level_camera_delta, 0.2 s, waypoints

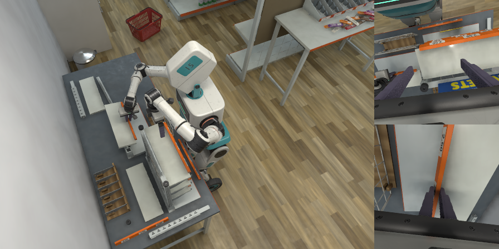R -429 1567 1055, -23 96 14, -90 -15 -41, 14. L -169 1237 792, 0 100 0, 38 0 -92, 128. Base. Camera 1709, -1 84 54, 100 1 0

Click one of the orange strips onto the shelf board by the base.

R550510521503499494486 L500500500500500500500 B500500500
